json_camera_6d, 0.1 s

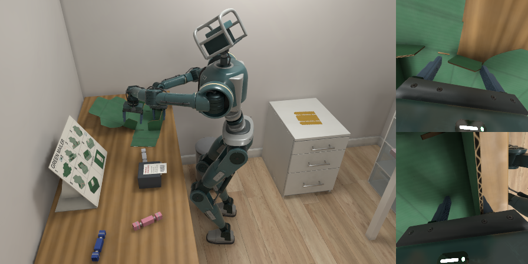R -257 -93 2095, -2 91 41, 100 4 -3, 54. L -404 -70 1960, -13 81 57, -99 -13 -4, 91. Base. Camera 1119, -1 -83 -56
{"right": {"position": [-0.257, -0.093, 2.095], "rotation": [0.047, -0.405, 0.913, 0.999, 0.040, -0.034], "gripper": 0.054}, "left": {"position": [-0.404, -0.070, 1.960], "rotation": [-0.042, 0.574, -0.818, -0.990, -0.132, -0.042], "gripper": 0.091}, "base": [0.000, 0.000, 0.000]}

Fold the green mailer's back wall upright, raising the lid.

{"right": {"position": [-0.257, -0.082, 2.103], "rotation": [0.051, -0.402, 0.914, 0.999, 0.014, -0.049], "gripper": 0.056}, "left": {"position": [-0.378, -0.078, 1.955], "rotation": [-0.050, 0.568, -0.822, -0.998, -0.061, 0.019], "gripper": 0.102}, "base": [0.000, 0.000, 0.000]}
